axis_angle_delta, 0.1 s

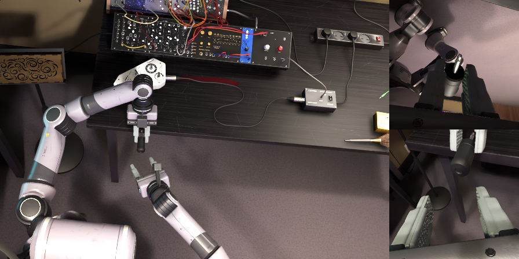R 408 178 806, 26 81 -53, 95 -31 0, 56. L 466 256 820, -29 -34 -90, 76 -66 1, 24. Camera 16 -229 2347, 36 23 -90, 73 -67 12

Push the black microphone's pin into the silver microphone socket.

right position: 0.3 1.4 0.1; rotation: 0.44 -0.19 -0.88 14.2
left position: -0.7 0.1 -0.1; rotation: 0.24 0.46 -0.85 0.8; gripper: 0.0
